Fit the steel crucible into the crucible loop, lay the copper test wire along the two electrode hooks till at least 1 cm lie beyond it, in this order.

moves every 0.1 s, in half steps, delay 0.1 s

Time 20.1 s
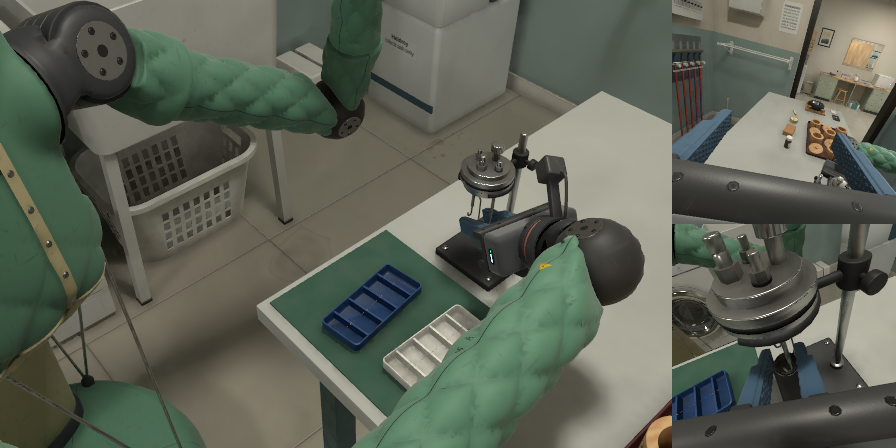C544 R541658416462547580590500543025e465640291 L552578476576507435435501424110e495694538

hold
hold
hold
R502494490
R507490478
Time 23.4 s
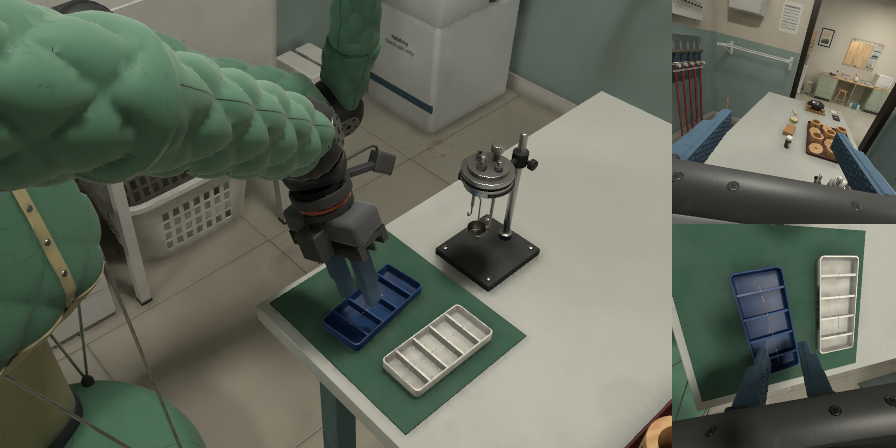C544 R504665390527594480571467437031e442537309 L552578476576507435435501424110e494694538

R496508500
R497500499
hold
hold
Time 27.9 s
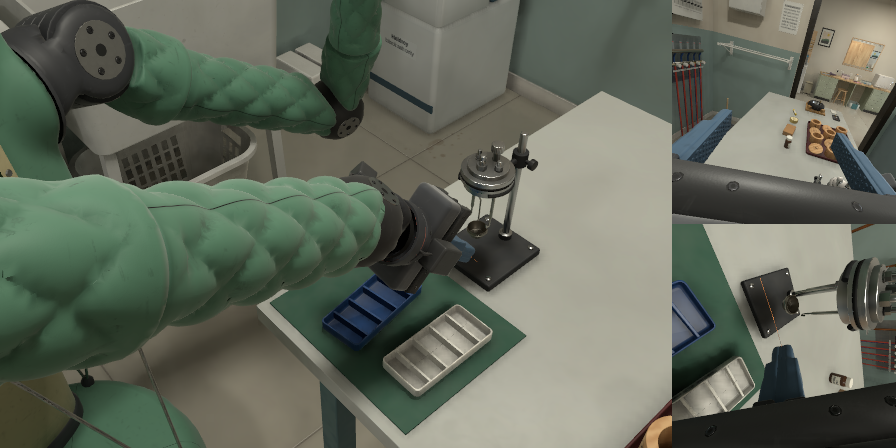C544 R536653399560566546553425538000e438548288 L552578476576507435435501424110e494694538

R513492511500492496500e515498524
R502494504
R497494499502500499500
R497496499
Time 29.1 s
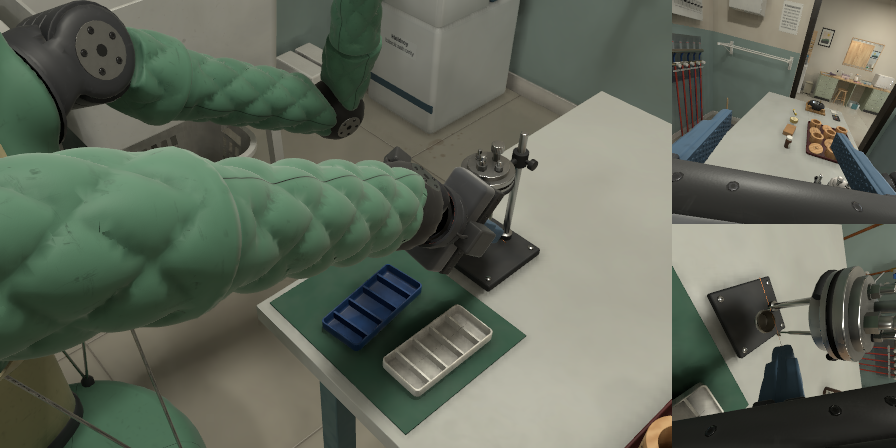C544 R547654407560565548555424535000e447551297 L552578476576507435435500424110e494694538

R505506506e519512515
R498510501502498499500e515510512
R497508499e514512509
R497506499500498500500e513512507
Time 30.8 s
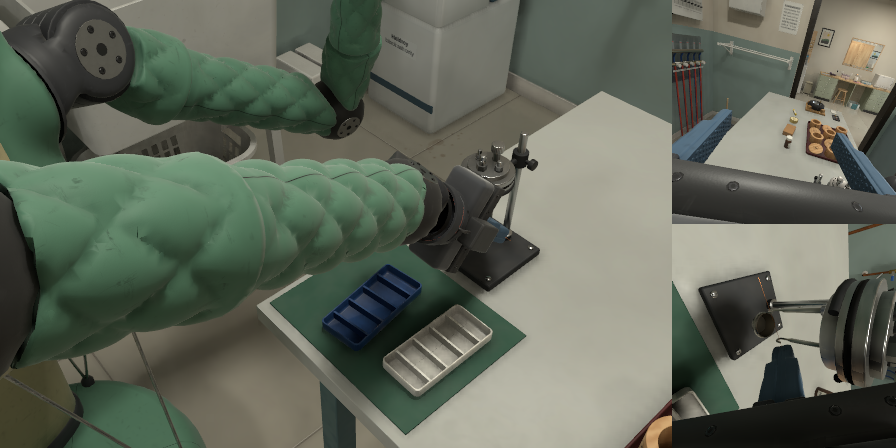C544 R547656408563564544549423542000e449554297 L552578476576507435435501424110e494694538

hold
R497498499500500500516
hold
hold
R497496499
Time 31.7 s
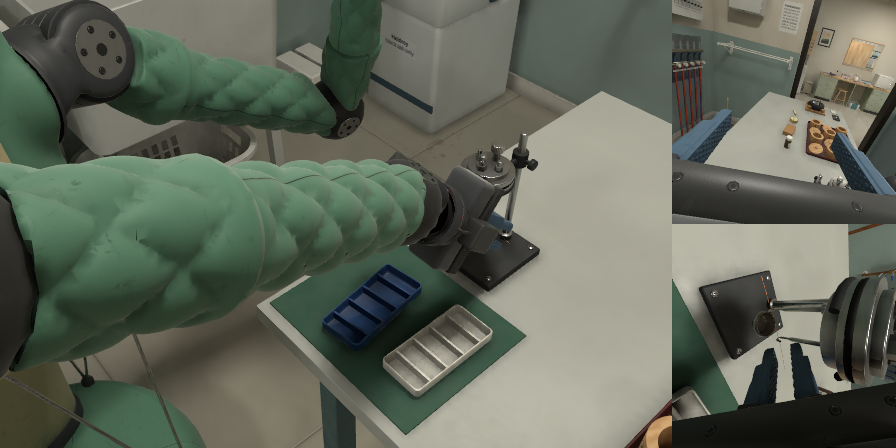C544 R547656408563564544549423542016e449553297 L552578476576507435435501424110e494694538

R490476458
R498474440e471468492
R508474428e470464498
R509478430e474468502
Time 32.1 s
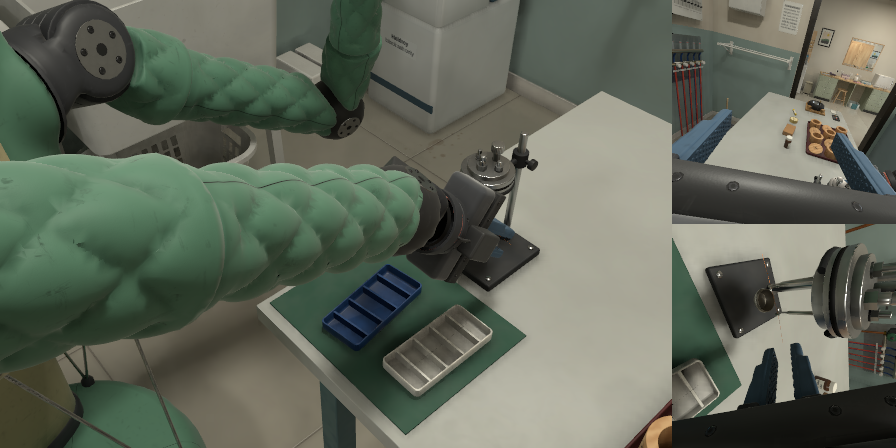C544 R547651397563564544549423542016e440546292 L552578476576507435435501424110e494694538

R508482442e480472506
R506486459e490480512
R502492474e498488514
Re505494513
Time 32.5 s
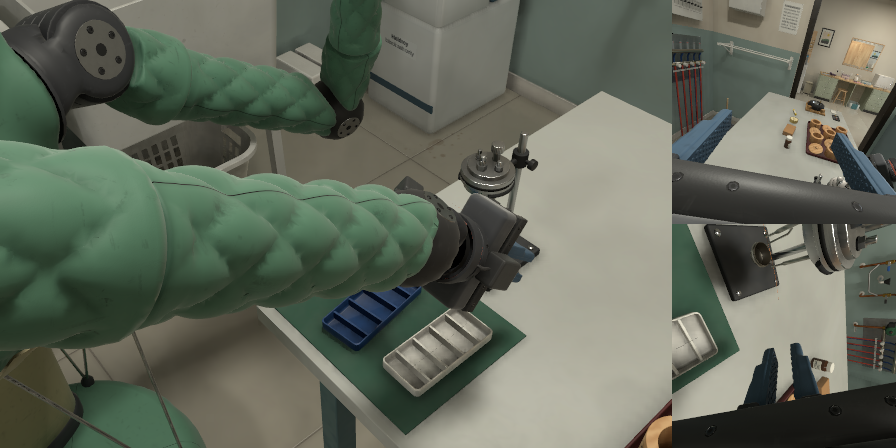C544 R549648386563564544549423542016e435542291 L552578476576507435435501424110e494695538

R498496496
hold
hold
hold
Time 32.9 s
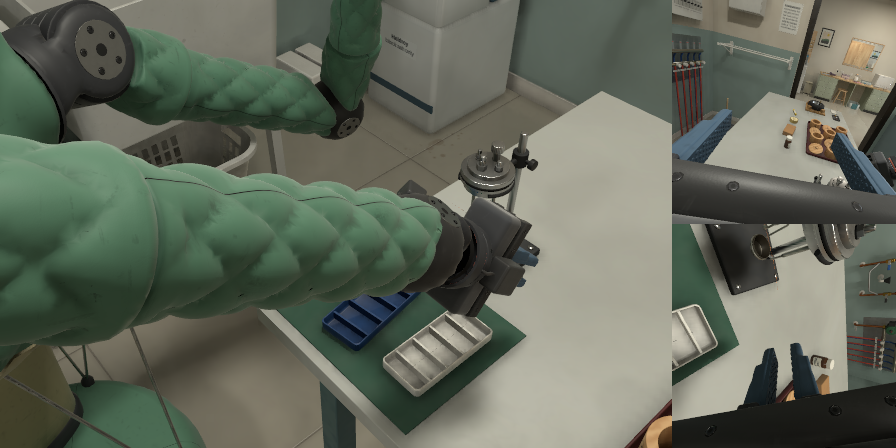C544 R549648386563564544549423542016e435541292 L552578476576507435435501424110e494694538

hold
hold
hold
hold
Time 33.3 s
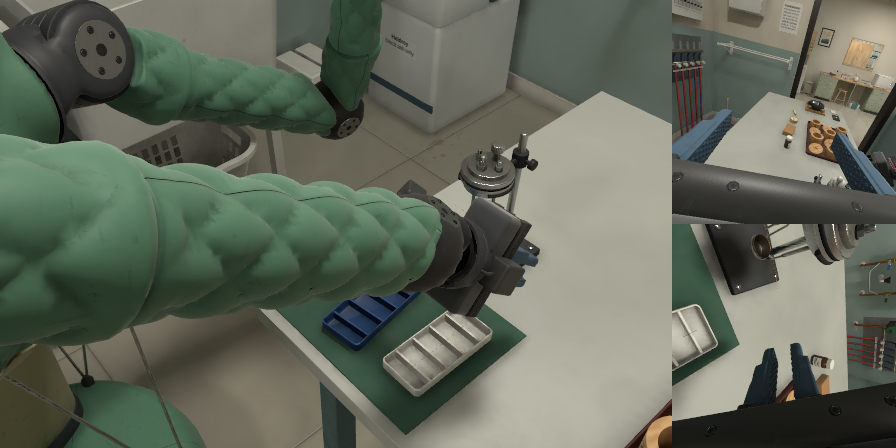C544 R549648386563564544549423542016e435541292 L552578476576507435435501424110e494694538

hold
hold
hold
hold
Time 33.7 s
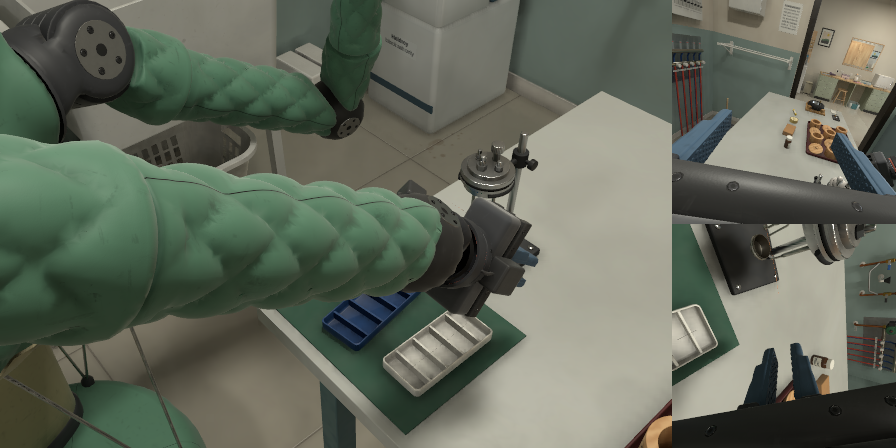C544 R549648386563564544549423542016e435541292 L552578476576507435435501424110e494694538

done
